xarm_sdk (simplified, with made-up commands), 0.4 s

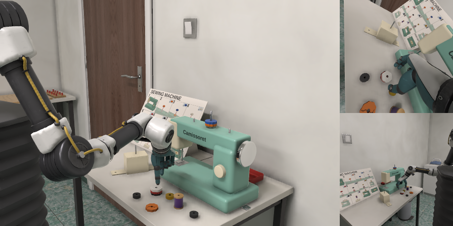R 456 -315 68, 0 0 -100, 89 46 0, 58, tips 15 10 124, 24 83 126, 7 84 126, -10 40 66, -21 39 59. Base. Camera -429 -879 559, 84 49 -24, 51 -86 1
arm.set_servo_cartesian([455.8, -315.1, 68.1, 180.0, 0.0, 117.4])
arm.set_gripper_position(517)
arm.move_thumb(14.7, 10.1, 124.5)
arm.move_index(24.2, 83.5, 125.7)
arm.move_middle(6.6, 83.6, 125.6)
arm.move_ring(-9.8, 39.9, 66.0)
arm.move_little(-21.0, 38.7, 59.4)
base.move(0.0, 0.0, 0.0)

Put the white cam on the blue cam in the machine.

arm.set_servo_cartesian([451.5, -308.1, 55.7, 179.9, 0.0, 118.9])
arm.set_gripper_position(520)
arm.move_thumb(14.7, 10.2, 124.5)
arm.move_index(24.1, 83.7, 125.7)
arm.move_middle(6.5, 83.5, 125.5)
arm.move_ring(-9.9, 39.9, 66.2)
arm.move_little(-20.7, 38.7, 59.4)
base.move(-0.1, 0.2, 0.0)
